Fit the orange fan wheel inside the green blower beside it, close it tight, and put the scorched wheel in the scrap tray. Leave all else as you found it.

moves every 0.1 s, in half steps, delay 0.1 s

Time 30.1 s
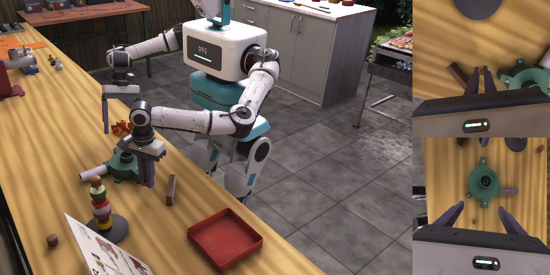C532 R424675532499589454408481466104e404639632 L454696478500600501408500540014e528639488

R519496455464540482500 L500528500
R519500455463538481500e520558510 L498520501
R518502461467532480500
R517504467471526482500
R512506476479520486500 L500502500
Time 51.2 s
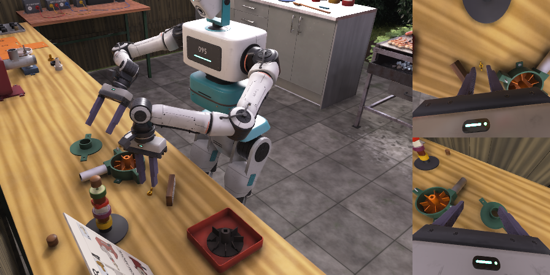C532 R393680548459566438417500555104e404640663 L454690478500600500407500536032e527640489

R445532540
R464524528498500501500
R476516518
R487508510498500501500
hold
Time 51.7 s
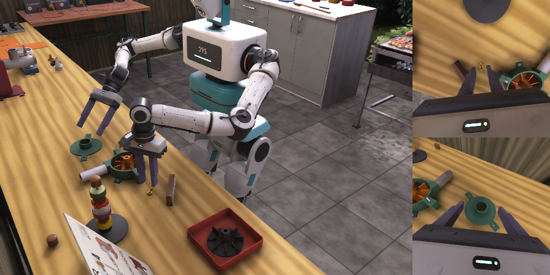C532 R383685555458565436416500555104e406639673 L454690478500600500407500536032e527640489

hold
hold
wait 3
R493520488500500500467
R486540475
R484548472
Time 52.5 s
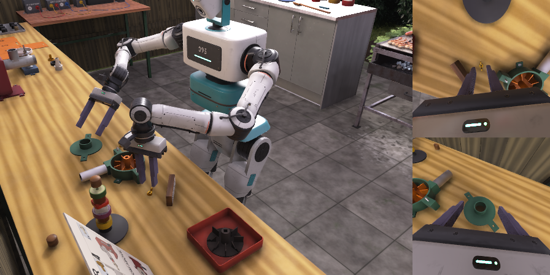C532 R382688553458565436416500555104e406642670 L455690478500600500407500536032e527640489

R483544475
R487534480
R492524486500500500460
R495512494500500500460
R498504497500500500460
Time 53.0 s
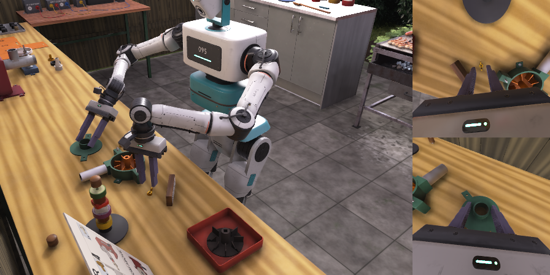C532 R379697547458565436416500555048e407646665 L454690478500600500407500536032e527640489

R500504500500500500490
R500504500500500500490
R498504501500500500490
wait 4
R500480500e494484499
R500452500
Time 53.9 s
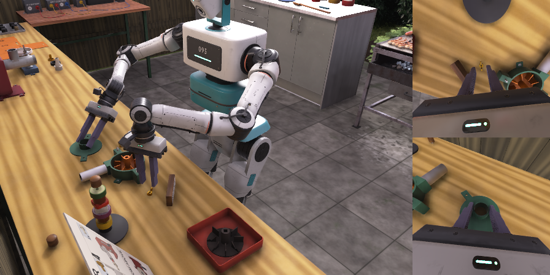C532 R379697547458565436416500555048e406645665 L455690478500600500407500536032e527640489

R504416495500498500500
R516404488502496499500
R549424462502488499500
R584460438500480500500
R600484426500476500500e491502436
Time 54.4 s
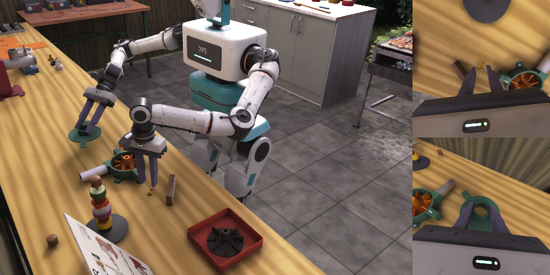C532 R386678541463566434413500549048e403640658 L454690478500600500407500536032e527640489

R603492424500474500500
R603496424500472500500
R603498424500472500500
R598498427500474500500
R591498435497478500500
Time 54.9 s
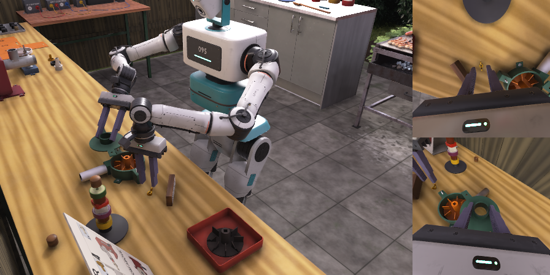C532 R414677520480566428403500526048e404642638 L454690478500600500407500536032e527640489

R575506447497482500500e511506449
R554516461497486500500
R529522478
R512526493500496500500
R503516500
